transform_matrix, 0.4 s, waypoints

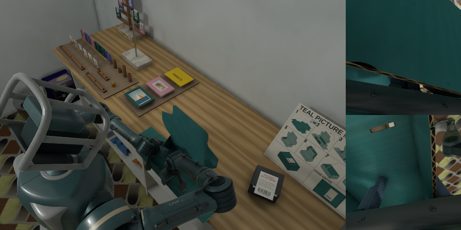R 397 -39 865, 3 22 -97, -100 3 -3, 68. L 462 97 877, 58 19 -79, -31 95 0, 2. Base. Camera 10 -520 1941, 44 53 -73, 77 -64 0
right matrix: -0.020 -0.999 0.035 0.397 -0.975 0.027 0.220 -0.039 -0.220 -0.029 -0.975 0.865; gripper: 0.068
left matrix: -0.755 -0.310 0.578 0.462 -0.247 0.951 0.186 0.097 -0.607 -0.003 -0.795 0.877; gripper: 0.002
base: 0.000 0.000 0.000

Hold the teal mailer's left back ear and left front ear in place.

right matrix: -0.025 -1.000 0.009 0.392 -0.976 0.027 0.218 -0.054 -0.218 -0.003 -0.976 0.873; gripper: 0.050
left matrix: -0.751 -0.313 0.582 0.462 -0.255 0.950 0.181 0.097 -0.609 -0.012 -0.793 0.871; gripper: 0.004
